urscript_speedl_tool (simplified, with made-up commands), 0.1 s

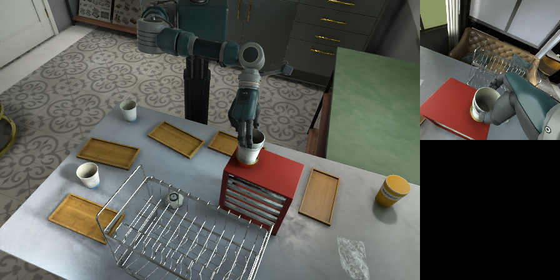R 151 594 583, 24 95 -18, -43 -6 -90, 59, tips 15 10 124, 24 84 125, 6 83 125, -10 42 58, -22 41 53. Base. Camera 947, 3 73 69, 100 -5 0

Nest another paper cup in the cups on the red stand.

speedl(in_tool([0.000, 0.000, 0.000, 0.00, 0.00, 0.00]), a=5)
rq_move(138)
set_thumb([0.001, -0.014, 0.000])
set_index([0.005, 0.017, 0.001])
set_middle([0.000, 0.000, 0.000])
set_ring([0.000, 0.000, 0.000])
set_little([0.000, 0.000, 0.000])
set_base([0.000, 0.000, 0.00])
